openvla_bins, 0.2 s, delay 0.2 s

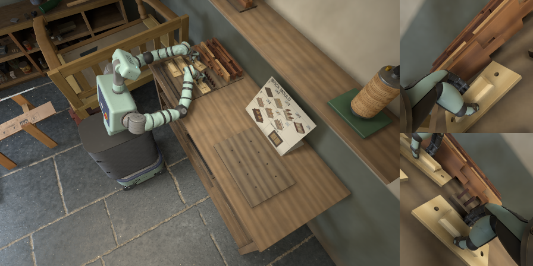R 7 -384 1781, 0 49 87, 86 -44 25, 31, tips 12 16 104, 17 59 105, 3 60 105. L -29 -575 1890, 0 50 87, -77 56 -31, 31, tips 13 -17 104, 17 -61 105, 3 -61 105. Base. Camera 1388, 0 -50 -87

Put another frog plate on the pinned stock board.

127 124 93 129 119 116 52 128 128 128 128 128 128 128 128 128 128 116 100 128 131 133 51 128 128 128 128 128 128 128 128 128 128 128 128
